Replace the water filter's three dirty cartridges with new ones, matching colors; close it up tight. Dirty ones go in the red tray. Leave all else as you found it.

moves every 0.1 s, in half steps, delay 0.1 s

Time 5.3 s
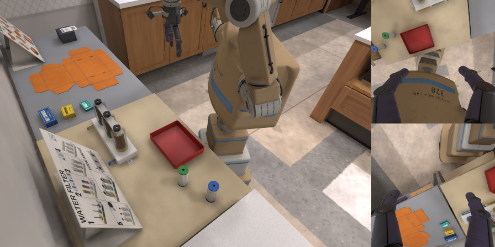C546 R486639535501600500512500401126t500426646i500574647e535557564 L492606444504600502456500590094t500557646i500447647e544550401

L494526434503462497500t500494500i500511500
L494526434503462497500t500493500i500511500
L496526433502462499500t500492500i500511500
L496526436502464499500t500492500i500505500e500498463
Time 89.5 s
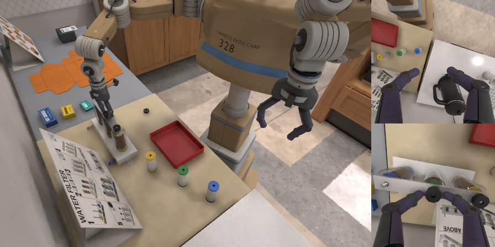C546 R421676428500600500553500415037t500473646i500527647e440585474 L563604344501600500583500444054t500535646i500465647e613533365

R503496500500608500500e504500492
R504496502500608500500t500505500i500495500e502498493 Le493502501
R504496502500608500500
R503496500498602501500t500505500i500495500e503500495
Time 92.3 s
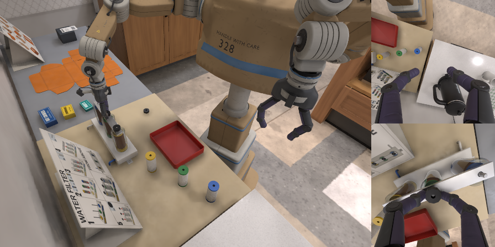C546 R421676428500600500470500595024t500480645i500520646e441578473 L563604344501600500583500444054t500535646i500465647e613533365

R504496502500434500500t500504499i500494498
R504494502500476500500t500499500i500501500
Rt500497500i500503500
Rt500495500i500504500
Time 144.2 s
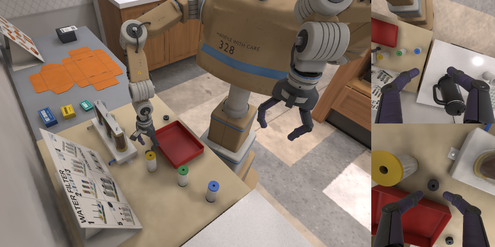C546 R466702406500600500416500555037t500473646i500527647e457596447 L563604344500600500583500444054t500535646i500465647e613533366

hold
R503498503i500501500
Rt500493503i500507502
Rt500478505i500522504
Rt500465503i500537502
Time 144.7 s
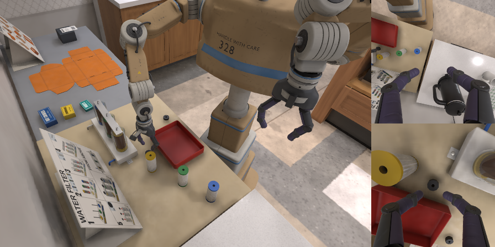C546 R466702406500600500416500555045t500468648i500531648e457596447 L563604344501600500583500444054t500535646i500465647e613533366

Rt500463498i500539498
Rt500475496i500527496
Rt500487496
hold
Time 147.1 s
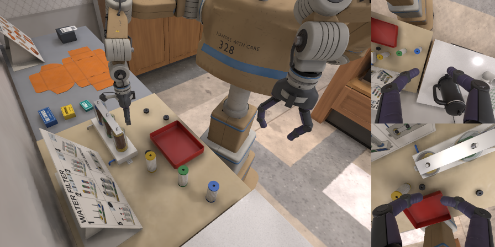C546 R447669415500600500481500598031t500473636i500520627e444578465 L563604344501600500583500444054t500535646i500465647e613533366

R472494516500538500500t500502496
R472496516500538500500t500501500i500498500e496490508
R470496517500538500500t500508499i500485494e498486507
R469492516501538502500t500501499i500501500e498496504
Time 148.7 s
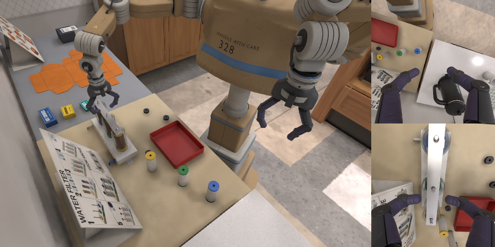C546 R420673428501600500580499560041t500471630i500529630e440582474 L563604344501600500583500444054t500535646i500465647e613533366

R503534500
R503520503
R503512503
R504504502
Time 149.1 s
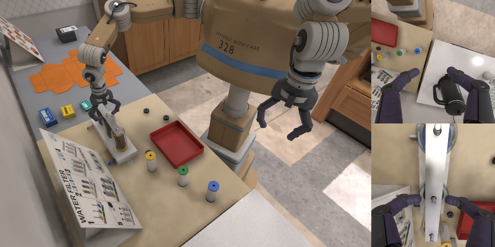C546 R420682428500600500580499560041t500471630i500529630e441587472 L563604344501600500583500444054t500535646i500465647e613533366

R504502502i500500501
hold
Rt500506501i500496501
Rt500505501
Ri500496501
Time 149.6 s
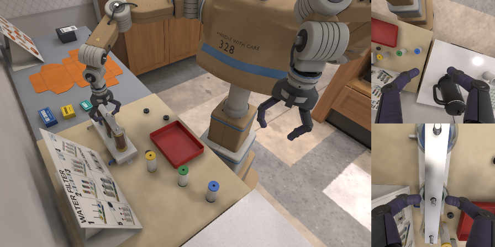C546 R420683428500600500580500560036t500474630i500527630e441588472 L563604344501600500583500444054t500535646i500465647e613533366

Rt500502501i500496501
Ri500496501
Ri500496501
Rt500503501i500501501
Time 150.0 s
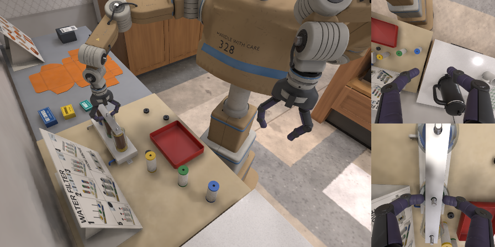C546 R420683428500600500580500560029t500477630i500523630e441588472 L563604344501600500583500444054t500535646i500465647e613533366

Rt500503500
Rt500503500
Rt500506497i500487495
Rt500514492i500474486
Rt500520487i500466476
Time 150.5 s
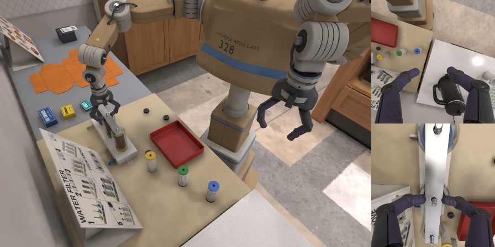C546 R420683428500600500580500560025t500480629i500521629e441588472 L563604344501600500583500444054t500535646i500465647e613533366

Ri500468478
Rt500521487i500467477
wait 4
R505494503
R505486503
R504472502
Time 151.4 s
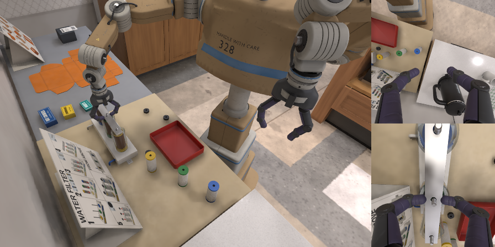C546 R420683428500600500580500560024t500480629i500521630e441588472 L563604344501600500583500444054t500535646i500465647e613533366

R504460502
R504458502
R504466502
R503478500
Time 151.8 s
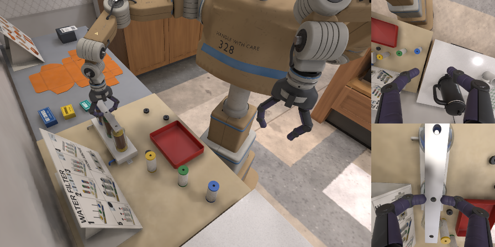C546 R420676429500600500580500560024t500480629i500520630e440583474 L563604344501600500583500444054t500535646i500465647e613533366

hold
hold
hold
hold
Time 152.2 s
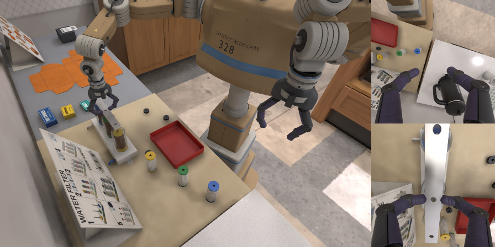C546 R420674428500600500580500560024t500480629i500520630e440583474 L563604344501600500583500444054t500535646i500465647e613533366

hold
hold
R506496500
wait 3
R504480502
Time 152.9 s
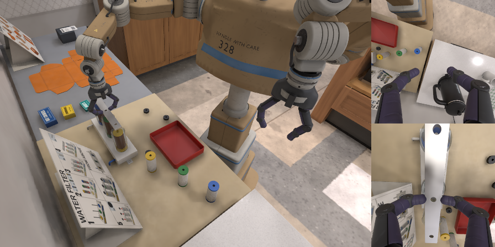C546 R421675428500600500580500560024t500480629i500520630e440583474 L563604344501600500583500444054t500535646i500465647e613533366

R507466505500502500500
R514466517500506500500e493474516
R524476535500508500500e491474533
R537506553500512500500e489498549
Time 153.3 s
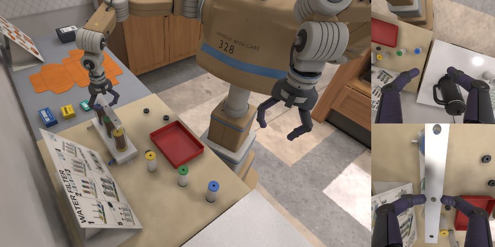C546 R422669431500600500582500558024t500480630i500520630e439580477 L563604344501600500583500444054t500535646i500465647e613533366

R548536567500516500500e488522560
R552552574500518500500e491526560
R552556574502518499500e495534556
R548562569500518497500
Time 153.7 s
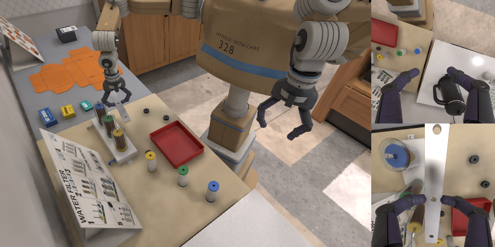C546 R433680447499600500589500546024t500480630i500520630e437584494 L563604344501600500583500444054t500535646i500465647e613533366

R543572560499516498500
R533584545500512500500
R523594533500508500500
R513600515
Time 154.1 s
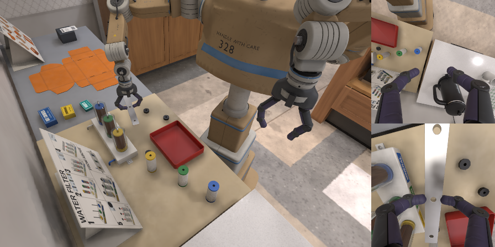C546 R440696456500600500592500538024t500480630i500520630e437591499 L563604344501600500583500444054t500535646i500465647e613533366

R505598506
R501580502
R503554500
R503534500
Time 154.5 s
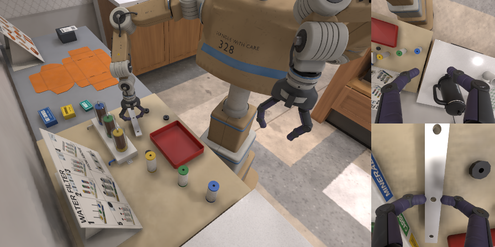C546 R441716458501600500593499537024t500480630i500520630e439602494 L563604344501600500583500444054t500535646i500465647e613533366

R503518500t500516490i500473483
R503506500t500506497i500489496
Rt500499500i500501500
Rt500497500i500503500
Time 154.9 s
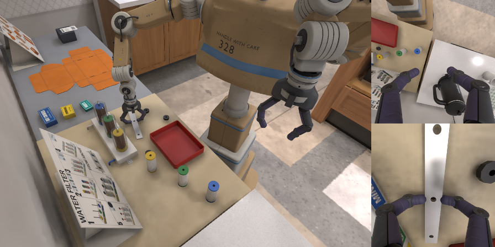C546 R441720458500600500593500537025t500479630i500521630e440606492 L563604344501600500583500444054t500535646i500465647e613533366

Rt500495500i500505500
Rt500491500i500508500
Rt500491501i500508501
Rt500493501i500508501
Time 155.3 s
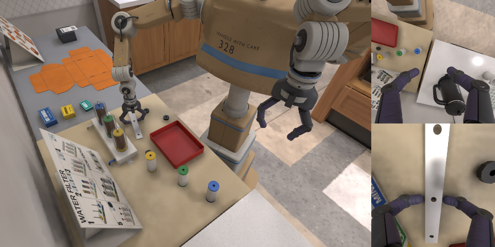C546 R441720458500600500593500537040t500471629i500527630e440606492 L563604344501600500583500444054t500535646i500465647e613533366

Ri500506501
Rt500497502i500499500
Rt500506500i500486496
Rt500515496i500475489
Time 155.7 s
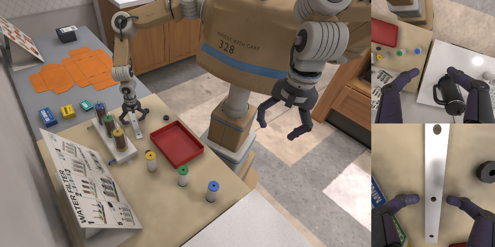C546 R441720458500600500593500537045t500468630i500530630e440606492 L563604344501600500583500444054t500535646i500465647e613533366

R503496500t500519492i500472485e499496490
R503480500t500497501i500511505
R503460500t500495501i500515506
R501434502t500493502i500517506
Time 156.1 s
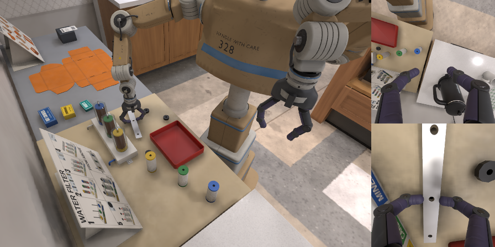C546 R441718458500600500593500537028t500475629i500520628e440605492 L563604344501600500583500444054t500535646i500465647e613533366

R503418500t500497501i500507502
R503428500i500500499
R501450502i500497499
R501474502t500501499i500497499
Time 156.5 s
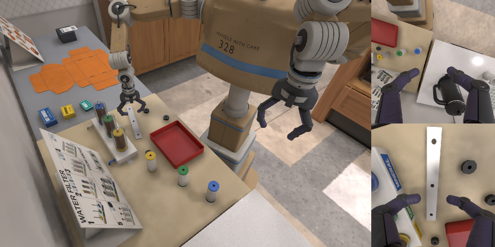C546 R441703458500600499593501537044t500470631i500531631e438596498 L563604344501600500583500444054t500535646i500465647e613533366

hold
hold
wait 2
Rt500498502i500502502
Rt500490510i500511510
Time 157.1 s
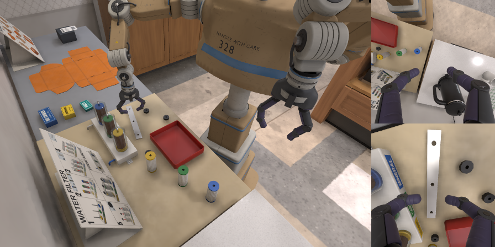C546 R441701458500600500593500537042t500471630i500529631e438595499 L563604344501600500583500444054t500535646i500465647e613533366

R503496500t500476516i500528516
Rt500462514i500534514
Ri500528507
Rt500480500i500519500
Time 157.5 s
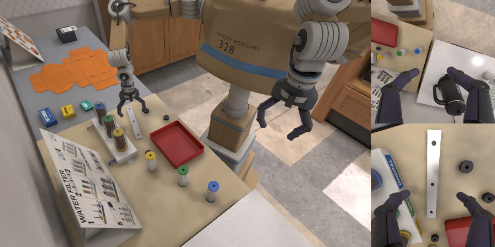C546 R441701458500600500593500537114t500434648i500564648e438595499 L563604344501600500583500444054t500535646i500465647e613533366

Rt500492498
hold
hold
R503482500t500512500i500488500
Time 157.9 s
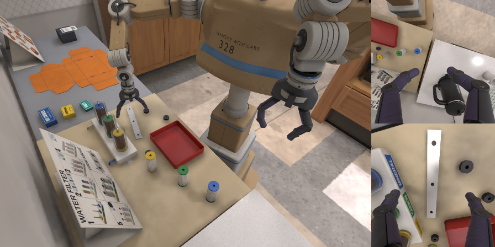C546 R441701458500600500593500537126t500426646i500573647e438595499 L563604344501600500583500444054t500535646i500465647e613533366

R503464500t500514500i500488500
R503446500i500489500
R504432502t500507499i500490499
R504426502t500505500i500489500
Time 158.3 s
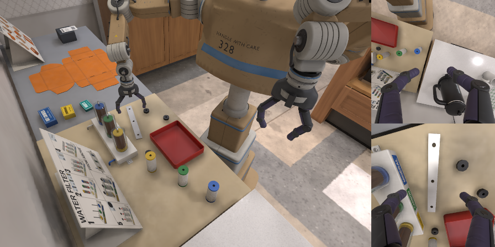C546 R441691457500600499593501537101t500441646i500559647e437590502 L563604344501600500583500444054t500535646i500465647e613533366

R501426502t500505500i500489500e498462510
R497424500t500506500i500489500e499464508
R493428498499502498500t500507500i500496500
R478438495496502498500t500508500i500495500
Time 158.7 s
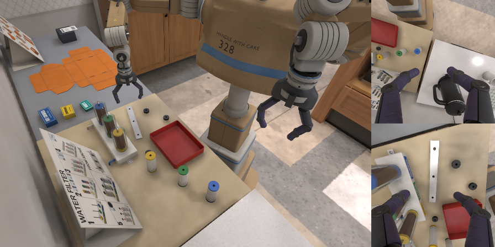C546 R440677457500600499593501537083t500447646i500547647e437584505 L563604344501600500583500444054t500535646i500465647e613533366

R460446489493502495500t500500501i500498500
R446466485490504495500t500502500i500488499
R437482485489506496500i500499500
R433494483486506496500t500504500
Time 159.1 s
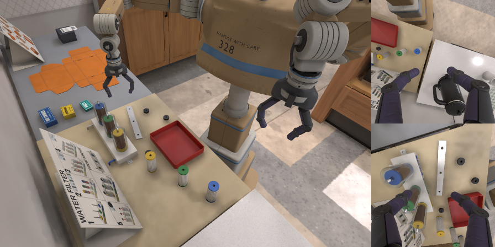C546 R430668455503600493594500534072t500451646i500540646e438581509 L563604344501600500583500444054t500535646i500465647e613533366

R433498483486504496500t500503500
R433500483485504497500
R433502483485506497500
R442514487487504498500t500501500
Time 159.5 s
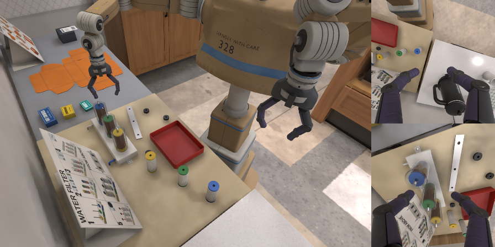C546 R413669450507598480595499530072t500455646i500544647e437582507 L563604344501600500583500444054t500535646i500465647e613533366

R451526489490504498500
R472544492
R493560498497502503500
R503562503
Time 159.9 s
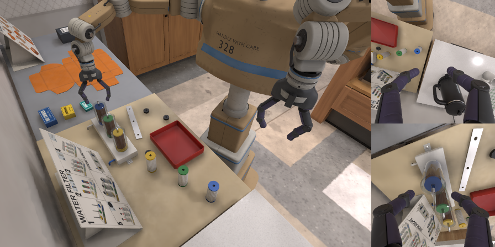C546 R405678448508597476596499529072t500455646i500544647e437587500 L563604344501600500583500444054t500535646i500465647e613533366

R505556503t500506500i500494500
R504542502t500512500i500488500
R503526500t500512500i500488500
R504510502t500503499i500495499
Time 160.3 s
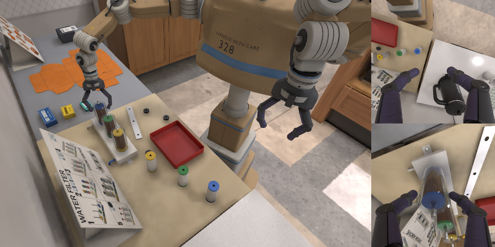C546 R405688449508597475596500529055t500465646i500536647e437592498 L563604344501600500583500444054t500535646i500465647e613533366

R504502502500500500500t500508498i500485497
Rt500517496i500473493
Rt500522494i500468490
R504494502
R504484502t500524494i500467490
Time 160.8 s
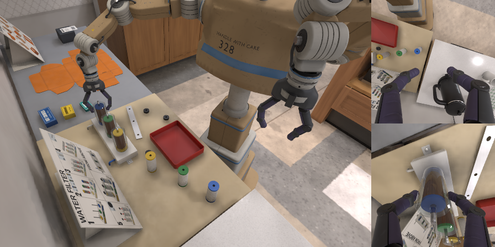C546 R405689449508597475596500529052t500465646i500534646e437593498 L563604344501600500583500444054t500535646i500465647e613533366

R503466500
R503440500t500523494
R506418500
R506408500e499456511
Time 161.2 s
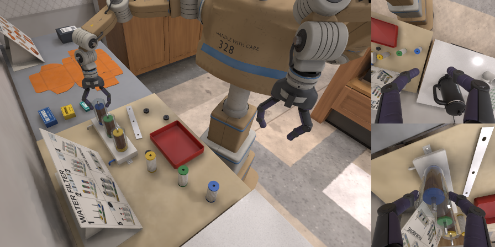C546 R405680449507597475596500529052t500466646i500535646e437587502 L563604344501600500583500444054t500535646i500465647e613533366

R504406499e498454504
R503404500
R504410502
R506428500
